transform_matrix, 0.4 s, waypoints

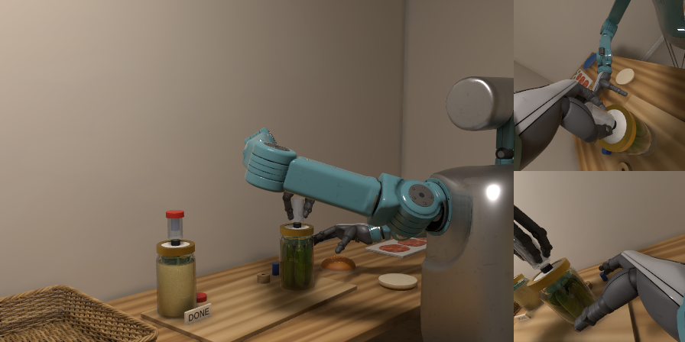R 499 235 114, -25 91 -34, 97 26 0, 96, tips 16 -12 123, 21 104 125, 4 106 126. L 473 324 216, 3 -3 -100, -26 96 -4, 26, tips 13 -23 124, 23 -63 124, 4 -65 124. Base. Camera -959 930 529, 94 -32 -13, -32 -95 -1
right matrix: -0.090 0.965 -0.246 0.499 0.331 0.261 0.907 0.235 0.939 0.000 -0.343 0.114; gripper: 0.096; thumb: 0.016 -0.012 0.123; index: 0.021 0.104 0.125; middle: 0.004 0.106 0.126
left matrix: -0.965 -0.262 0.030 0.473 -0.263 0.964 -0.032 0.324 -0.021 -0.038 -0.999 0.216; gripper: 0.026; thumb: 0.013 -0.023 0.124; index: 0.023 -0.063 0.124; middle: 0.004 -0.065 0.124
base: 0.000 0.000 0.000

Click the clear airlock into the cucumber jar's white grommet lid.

right matrix: -0.089 0.965 -0.246 0.501 0.332 0.261 0.906 0.236 0.939 -0.001 -0.344 0.114; thumb: 0.015 -0.012 0.123; index: 0.021 0.105 0.125
left matrix: -0.965 -0.261 0.014 0.474 -0.261 0.965 -0.029 0.326 -0.006 -0.032 -0.999 0.214; gripper: 0.011; thumb: 0.020 -0.068 0.104; index: 0.020 -0.036 0.112; middle: 0.005 -0.050 0.119
